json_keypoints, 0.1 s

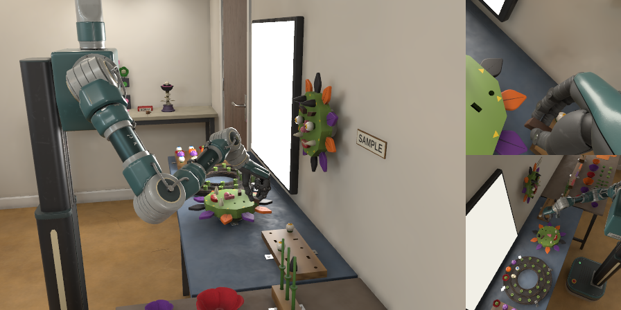R 508 -62 116, 0 1 -100, 99 17 0, 7, tips 15 36 124, 23 58 125, 6 57 125, -10 41 58, -21 40 52. Base. Camera 197 -1295 626, 18 94 -28, 98 -19 -1
{"arm": {"points": [508.3, -62.8, 236.2, 494.8, -64.2, 116.2, 521.5, -59.6, 116.2], "thumb": [14.8, 35.6, 124.1], "index": [23.4, 57.7, 125.3], "middle": [6.5, 57.5, 125.1], "ring": [-9.8, 41.0, 57.5], "little": [-21.4, 40.0, 52.0]}, "base": [0.0, 0.0, 0.000]}

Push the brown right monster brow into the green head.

{"arm": {"points": [495.3, -8.6, 232.1, 485.1, -9.4, 112.1, 504.8, -6.0, 112.0], "thumb": [16.5, 48.7, 120.0], "index": [22.0, 49.9, 122.5], "middle": [5.7, 51.5, 122.4], "ring": [-9.9, 41.1, 57.4], "little": [-21.4, 41.0, 51.2]}}
